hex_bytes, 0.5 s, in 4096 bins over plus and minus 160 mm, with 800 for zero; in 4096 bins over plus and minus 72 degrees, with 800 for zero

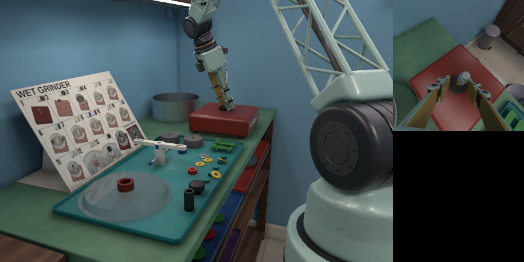R 124 292 1285, 35 93 14, 35 1 -94, 55. Base. Camera 408, 0 31 95, 100 0 0

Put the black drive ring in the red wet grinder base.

7FA8008008057FD7FF9A3800800800
